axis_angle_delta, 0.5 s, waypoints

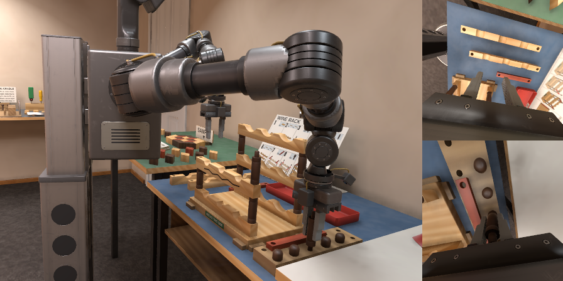R 483 -355 76, 0 0 -100, 27 -96 0, 22. L 378 219 210, 0 0 -100, 96 27 0, 44. Base. Camera 44 -1050 439, 24 95 -19, 97 -24 5

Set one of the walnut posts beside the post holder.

right position: 0.0 0.0 -0.8; rotation: 0.25 -0.93 0.25 0.1; gripper: 0.0
left position: 0.0 0.0 0.0
